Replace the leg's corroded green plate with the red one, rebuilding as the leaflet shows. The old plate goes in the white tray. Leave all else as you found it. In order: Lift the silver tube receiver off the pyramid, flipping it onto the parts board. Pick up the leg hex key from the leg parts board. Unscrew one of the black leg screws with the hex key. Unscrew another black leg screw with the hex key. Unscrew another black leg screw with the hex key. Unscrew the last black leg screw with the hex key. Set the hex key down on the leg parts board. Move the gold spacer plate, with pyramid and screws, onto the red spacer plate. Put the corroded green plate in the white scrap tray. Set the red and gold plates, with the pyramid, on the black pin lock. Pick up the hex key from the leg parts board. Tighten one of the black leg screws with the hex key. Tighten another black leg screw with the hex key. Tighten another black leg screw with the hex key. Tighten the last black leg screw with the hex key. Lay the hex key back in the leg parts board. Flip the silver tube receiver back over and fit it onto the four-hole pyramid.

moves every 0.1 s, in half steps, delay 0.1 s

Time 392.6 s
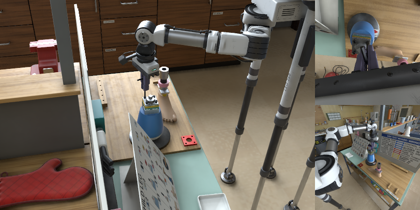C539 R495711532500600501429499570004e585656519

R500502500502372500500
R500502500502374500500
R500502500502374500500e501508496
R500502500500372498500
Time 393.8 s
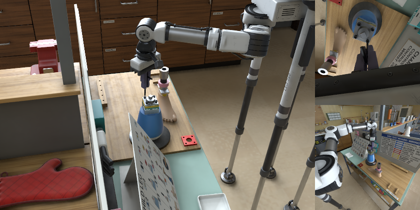C539 R496708532499600502411500454004e586656519

R500502500498626500500e493528492
R500500500500626502500
R500498500500626500500e498510498
R500500500500626500500e500508498
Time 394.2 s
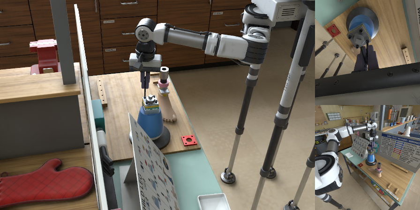C539 R495708532499600502404499528004e585661517

R500500502498626502500
R500500500500626502500e497522495
R498500500498626502500
R500500500498626500500e495520497
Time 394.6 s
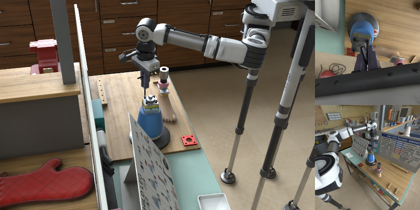C539 R495708532499600502470498595004e584664517

R500500502498626500500e497518497
R500500500500626500500
R500500500500626502500e501518496
R500502500500626502500
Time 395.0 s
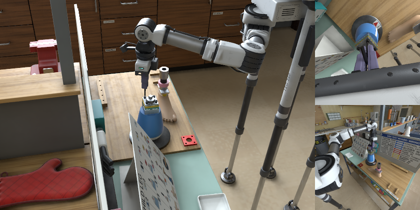C539 R495708532500600502553499585004e583668516

R500500500498626502500e500510498
R500500502500628500500e502490502
R500500500498628500500e503484503
R500500500500626502500
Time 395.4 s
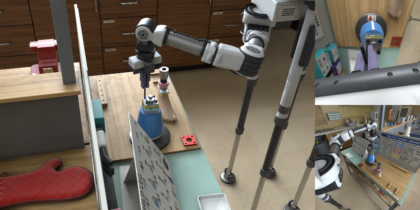C539 R495708532500600502597500524004e583668516

R502500500500626502500e498510498
R500502500500626502500
R500500500498626502500e504488501
R500504500500620500500e506486501
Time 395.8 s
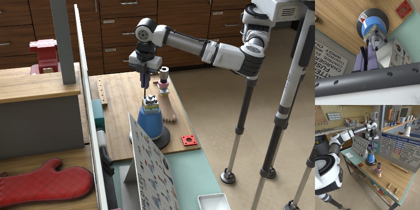C539 R495709532499600501574502433004e583670516

R502504498500586500500
R500506500500546500500
R500510500500518500500
R500510500
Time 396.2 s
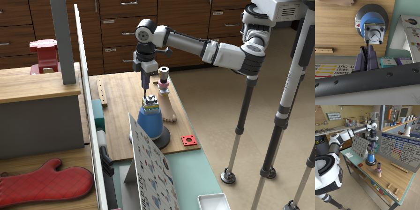C539 R496709532500600501541502409004e583669516

R500508500
hold
R500504500
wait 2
R500504500500450500500e502492500
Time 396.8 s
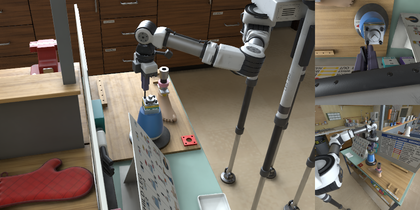C539 R496710532500600502541502409004e583670516

R500504500500402500500
R500504500500374500500e503482503
R498504500500370498500
R498504500502370498500e503476505
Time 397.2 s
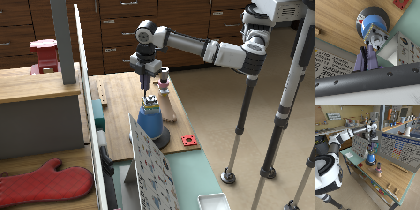C539 R496710532499600501592501460004e584667516

R498504500502370498500
R500502500500370500500e503474505
R500502500500370498500
R500502500500370498500e503474507
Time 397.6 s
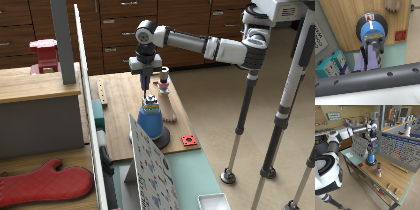C539 R496710532499600502583500555004e585662517

R498502500502372498500e500472508
R500502500500372498500
R500502500500372498500e502472509
R500502500500372500500
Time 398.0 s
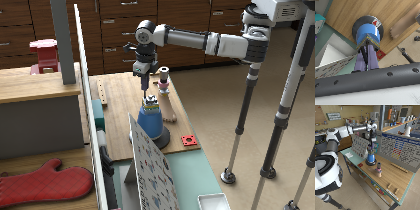C539 R495710532499600501521499598004e585657519

R500502498502372500500e500498500
R500502498502372498500
R500502498502372498500e498508498
R500502500500372498500
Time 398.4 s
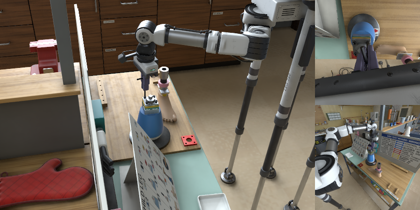C539 R496710532499600502438498578004e586656519

R500502500500372498500
R500502500502372498500e498506498
R500502500502372498500
R500502500502372498500e500506498
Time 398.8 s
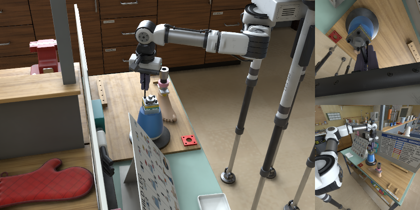C539 R496710532499600502400499502004e585656519

R500502500500370498500e500504500
R500502500500370500500
R500500500500380500500
R500492500500422500500e503478507
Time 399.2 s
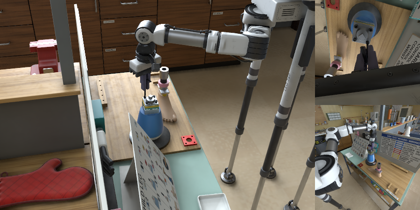C539 R496710532499600501441501419004e586656519

R500484500500474500500
R500484500500542500500
R500492500500594502500e497520493
R498500500500620500500e495524493
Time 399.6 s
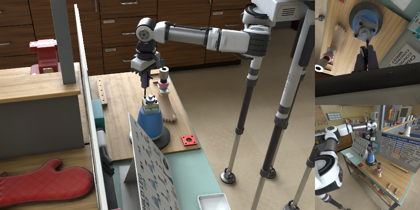C539 R496708532499600502417500445004e586656519

R498502498498624500500
R498500500498626500500
R500500500500626502500e499520494
R500500500500626502500e500506498
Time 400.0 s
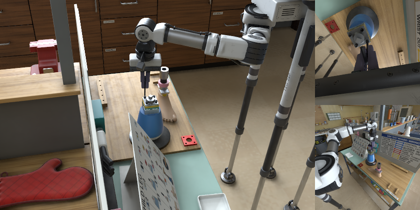C539 R495708532500600502401499517004e584661518

R500500500498626502500
R500500502498626500500e495518497
R500500502500626500500
R500500500500626500500e499520496
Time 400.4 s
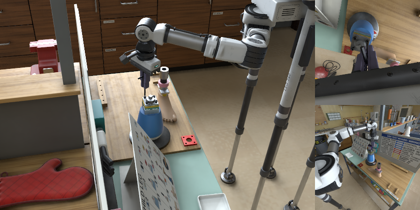C539 R495708532500600502449499586004e584664517

R500500500500626502500
R500500500498626502500e497516497
R500500500498626502500
R500500500498626500500e496514499
